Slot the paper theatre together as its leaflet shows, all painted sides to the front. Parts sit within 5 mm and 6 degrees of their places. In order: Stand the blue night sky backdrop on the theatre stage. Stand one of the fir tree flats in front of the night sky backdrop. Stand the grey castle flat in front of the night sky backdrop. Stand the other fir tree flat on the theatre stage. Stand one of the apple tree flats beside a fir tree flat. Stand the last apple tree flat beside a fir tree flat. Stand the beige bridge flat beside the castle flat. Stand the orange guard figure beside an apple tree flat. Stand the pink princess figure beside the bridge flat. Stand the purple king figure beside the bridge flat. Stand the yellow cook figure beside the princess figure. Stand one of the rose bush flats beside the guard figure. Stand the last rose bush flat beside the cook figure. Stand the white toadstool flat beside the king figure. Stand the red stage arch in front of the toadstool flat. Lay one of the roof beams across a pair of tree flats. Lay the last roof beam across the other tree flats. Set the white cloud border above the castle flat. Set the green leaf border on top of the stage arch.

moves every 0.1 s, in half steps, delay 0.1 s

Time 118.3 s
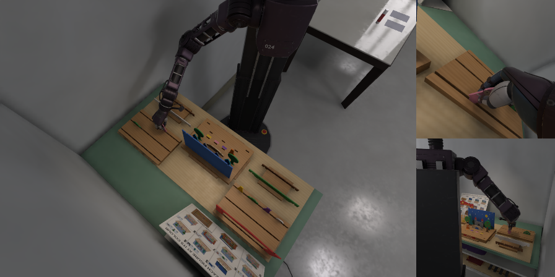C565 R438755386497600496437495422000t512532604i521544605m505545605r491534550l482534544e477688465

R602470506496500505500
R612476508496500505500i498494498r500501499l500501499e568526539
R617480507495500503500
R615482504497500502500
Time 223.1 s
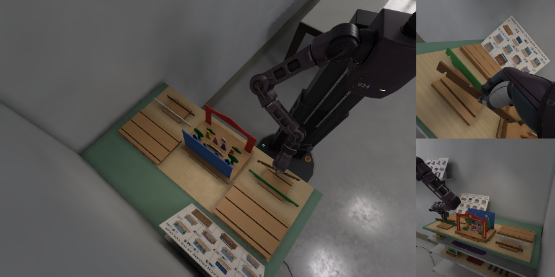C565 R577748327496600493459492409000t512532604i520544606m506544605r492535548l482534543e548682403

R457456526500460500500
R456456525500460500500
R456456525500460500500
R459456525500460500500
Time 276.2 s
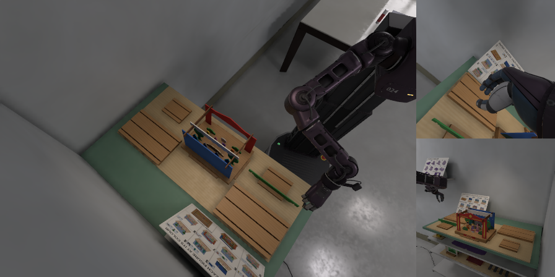C565 R592715283489599497438491422017t512524604i520554605m505554605r492534555l482533550e575659360

hold
hold
hold
R497516511
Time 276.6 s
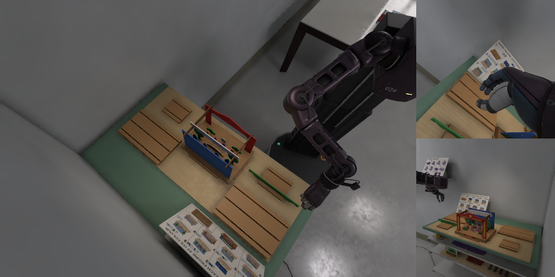C565 R591715283489599497438491422017t512524604i520554605m505554605r492534555l482533550e575659360

R486534524499500498500
R475558542
R470572549498500497500
R467586555498502497500
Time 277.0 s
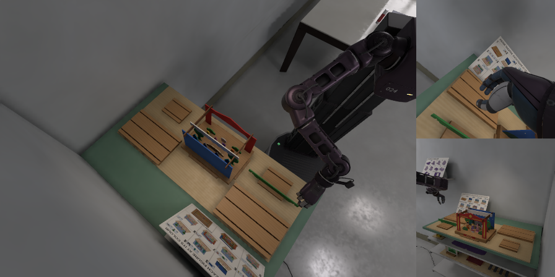C565 R587723288490599497438491422017t512524604i520554605m505554605r492534555l482533550e573664366

R465588556498502497500e487526551
R465590559498500497500e491526549
R465588559496500498500e493526545
R468582553496500498500
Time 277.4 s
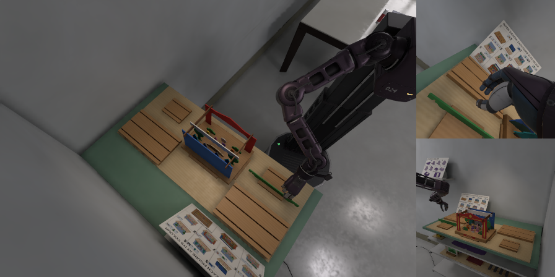C565 R580741299493600496438492422017t512524604i520554605m505554605r492534555l482533550e571670376

R475570544498500497500
R481554531
R490538519499500498500
R498518508
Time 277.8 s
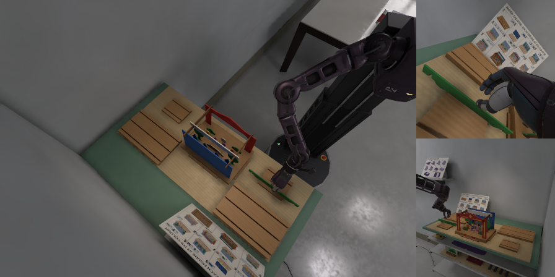C565 R575754307495600494437492422017t512524604i520554605m505554605r492534555l482533550e572674380

hold
hold
R501518502
R501536502t500504500i500495500m500495500
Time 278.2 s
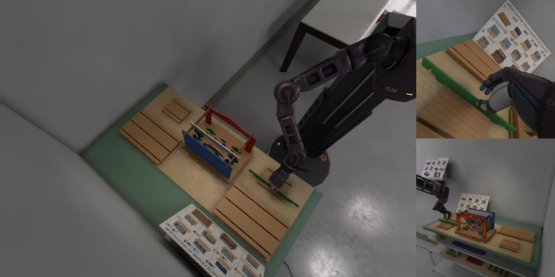C565 R574756308495600494437492422017t512524604i520554605m505554605r492534555l482533550e572675380

R503542501
R502532499t500504500i500495500m500495500
R502518499t500504500i500494500m500495500
R503506501498500501500t500504500i500495500m500495500
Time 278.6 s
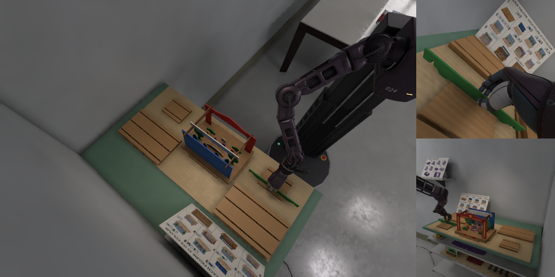C565 R574764308495600494437492422008t512528604i520549605m505549605r492534555l482533550e575679379

Rt500504500i499494500m500495500
Rt500504500i499495500m500495500
Rt500502499i499498499m500499499
Rt501507497i499497498m500497498r500500499l500500499
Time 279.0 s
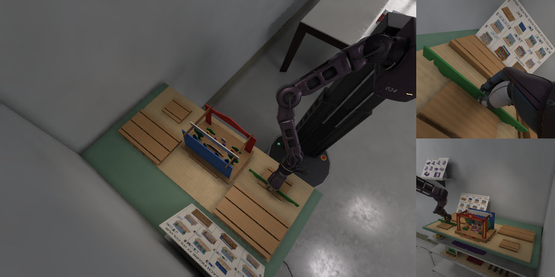C565 R574764308495600493437491422001t512530605i520544606m505544606r492534555l482533550e575679379

Rt502513495i499495497m500495496r500500497l500500498
Rt502514495i499495497
Rt501515495i499494497m500494497l501500498
Rr500500498l501501498
Rm499495498r500500498
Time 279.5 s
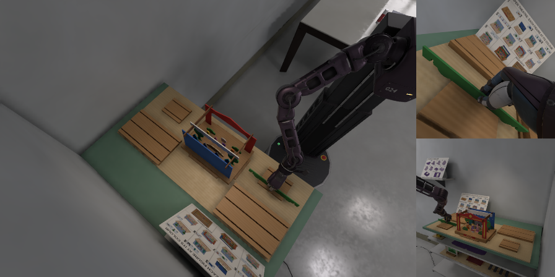C565 R574764308495600493437491423000t513531604i520543606m506543605r492534552l483533547e575679379

R503488501i498495498r500500498l500500498
R503468501
R503444501r500500498l500500498e477464508
R501424502e471452510
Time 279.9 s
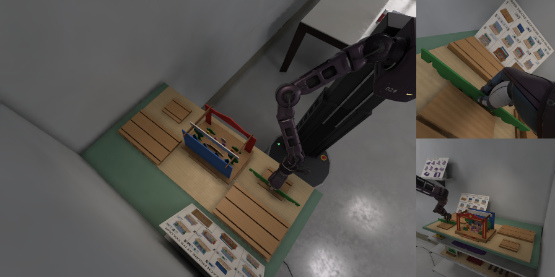C565 R574759308495600493437491423000t512531604i519542605m505544605r492534550l482533545e573676380

R499412503
R498408505t503515495m500494497r500501499l500501499
R494410510
R488410519
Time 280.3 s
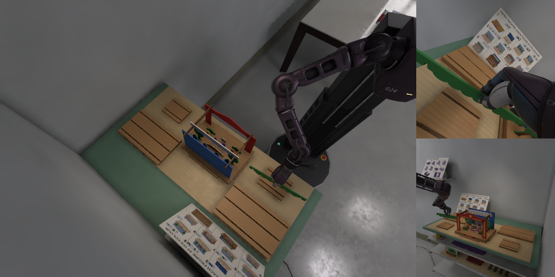C565 R574741309495600493437491423000t512531604i519542605m505544605r492534548l482534543e567666385

R479408528
R472408539r500501499l500501499
R465408547
R458414556
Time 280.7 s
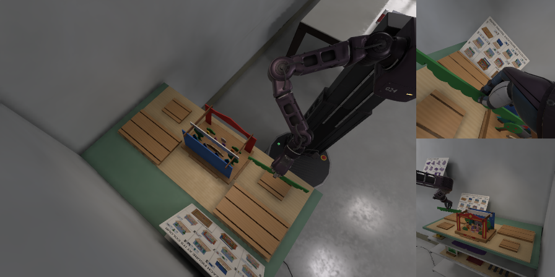C565 R568722316494600493437491423000t512531605i519542605m505544605r492535548l482535543e562655397

R452424562
R444436568
R437452572
R430466576
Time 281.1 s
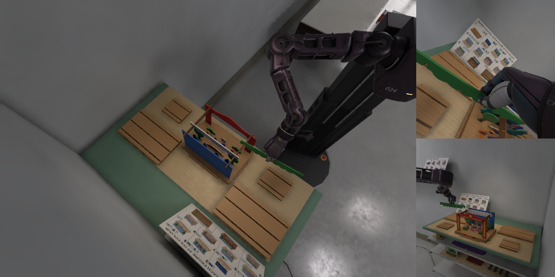C565 R557710330495600493437491422000t512531605i519542605m505544605r492535547l482535542e562645414

R427482578
R424498577
R424508577
R424512577502502499500i500497498r499501499e516482544
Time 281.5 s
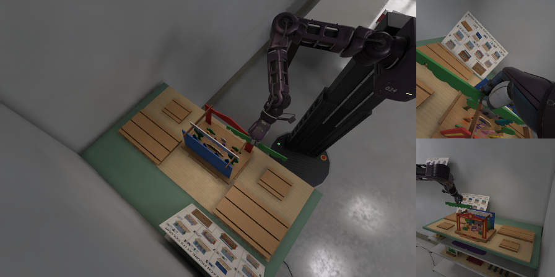C565 R543708343495600493437491422000t512531605i519542605m505544605r492535547l482535542e565640425

R423510576e515486535
R424510573e512486525
R428512568e507484512
R436514557e502492503
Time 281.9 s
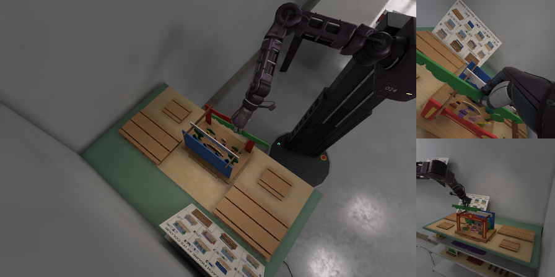C565 R526711361496600494437492423000t512531605i520542605m506544605r491536547l482535542e568635433

R446514539
R454516524501500502500
R466518510
R476518498
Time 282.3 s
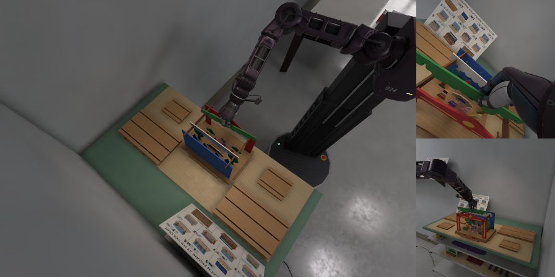C565 R516714367495600494437492423000t512531605i520542605m506544605r491536547l482535542e567636431

R486514492
hold
R502502496
hold
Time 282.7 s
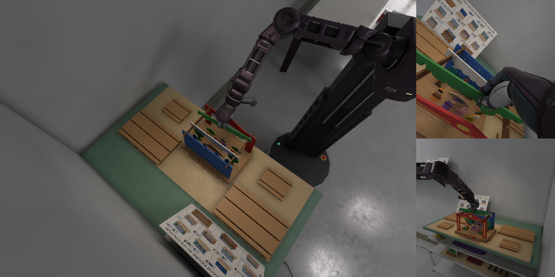C565 R513716366495600494437492423000t512531605i520542605m506544605r491536547l482535542e566637429

hold
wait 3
R505498497t504515494i499498499
hold
hold
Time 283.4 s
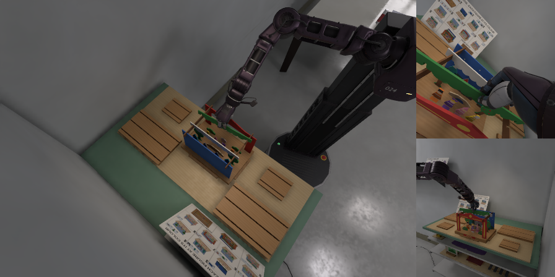C565 R513716366495600494437492423000t513531604i520542606m506544605r491536547l482535542e566637429

hold
R504508495503510498500
R501514493504518495500
R501512493505516497500
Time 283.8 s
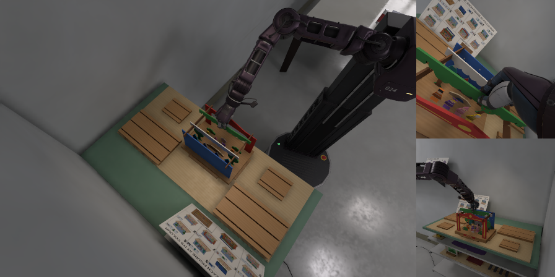C565 R513718365496600496432494427000t513531604i520543606m506544605r491536547l482535542e566638428

hold
hold
hold
hold
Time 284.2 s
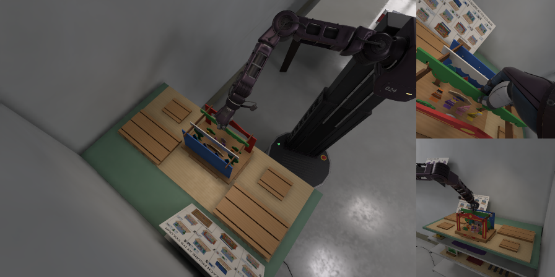C565 R513718365497600498430496429000t513531604i520543606m506544605r491536547l482535542e565639427

R504498500498498501500
R503500498498496501500
R504500500498496501500
hold
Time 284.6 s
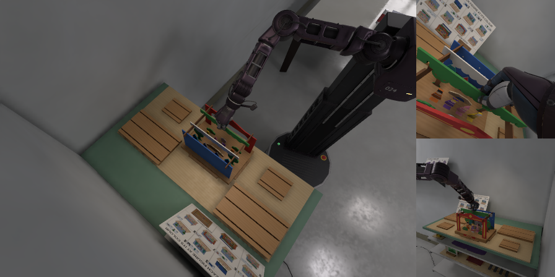C565 R513718365496600496431495427000t513532604i520543606m506544605r491536547l482535542e565639427

R504500500
R503504498
R503508498
R503510498
